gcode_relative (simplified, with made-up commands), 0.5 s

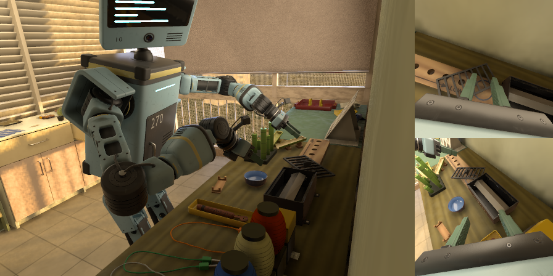R 459 -84 237, 44 59 -68, 79 -61 0, 65. L 607 285 212, 76 -7 -64, -9 -100 -1, 32. Base. Camera 591 -940 609, -30 90 -32, 95 30 -6

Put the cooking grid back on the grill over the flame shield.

T1 G91 G1 X-30.1 Y-28.3 Z15.5 A1.9 B-1.5 C-5.2 S64.8
T2 G91 G1 X30.2 Y24.0 Z-23.2 A-0.2 B0.1 C20.0 S32.0
